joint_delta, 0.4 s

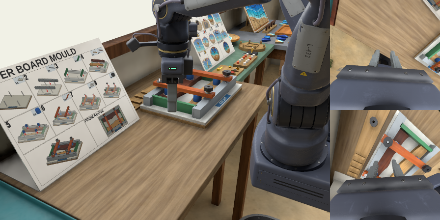R joints -26 41 -27 76 -3 69 58, 547 -166 157, 0 0 -100, -79 -61 0, 40. L joints -75 -12 -71 116 -33 73 44, 331 298 192, 0 0 -100, 48 -88 0, 31. Torso joints 449. Base. Camera 5 892 515, 45 -77 -45, -86 -50 0

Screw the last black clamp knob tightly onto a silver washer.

R619565577333463571159500 B500500500
